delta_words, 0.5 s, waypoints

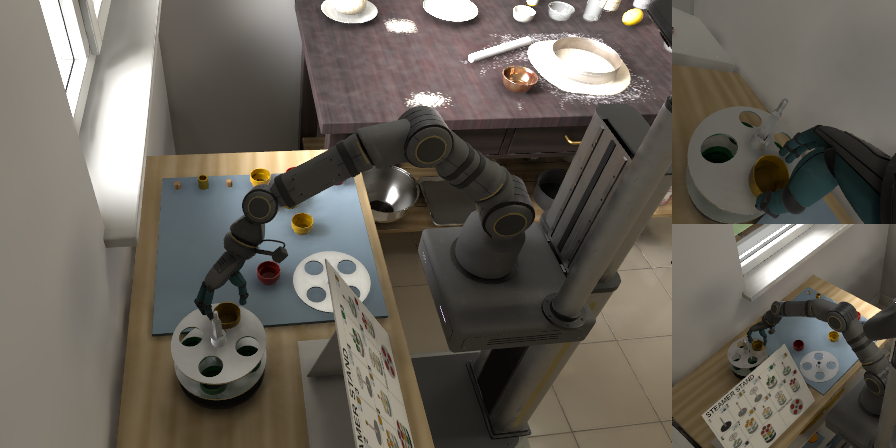R -136 960 690, 12 98 -18, -85 1 -52, 52, tips 13 7 105, 18 72 106, 3 71 106. Base. Camera 1095, 5 72 69, 100 -8 0

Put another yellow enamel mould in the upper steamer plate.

R right 8 up 27 away 192 tipaway 6 cw 3 tipleft 3 open 13t500493500i500506500m500506500 B500500500
